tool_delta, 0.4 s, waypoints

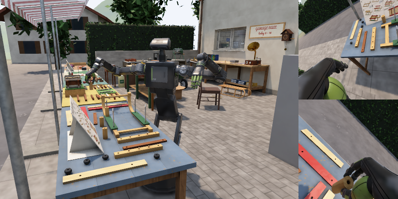R -551 333 1905, 0 100 0, -85 0 -53, 20, tips 15 29 124, 23 66 125, 2 61 125, -10 42 56, -22 42 51. L 331 280 1466, 0 100 0, 47 0 88, 96, tips 15 12 123, 21 -106 124, 4 -106 125, -13 -107 122, -28 -104 102. Base. Camera 592, 0 25 97, 100 0 0

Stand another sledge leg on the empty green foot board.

R590447499501501500485t503539481i497478491m503482491r500500500l501499501 L500500500500500500500 B500500500
